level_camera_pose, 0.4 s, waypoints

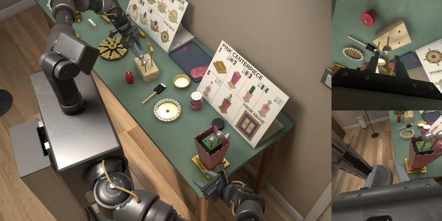R 54 1294 594, -54 57 62, 75 0 66, 45. L -216 1403 1332, 34 93 -14, 35 1 94, 40. Base. Camera 1565, -5 82 57, 100 6 0
R514824399446557562575500566045 L446851583534593486535501594040 B500500500

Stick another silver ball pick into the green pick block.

R513823399 L448860582535593487535500594040
